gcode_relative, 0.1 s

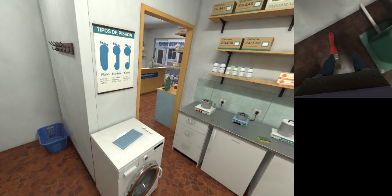R 713 -58 149, 44 -17 -88, -31 -95 2, 53. Base. Camera -1785 -321 857, -65 67 -36, 69 72 7

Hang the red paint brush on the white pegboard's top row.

G91 G1 X11.7 Y0.5 Z-14.8 A0.1 B0.1 C0.2 S53.2
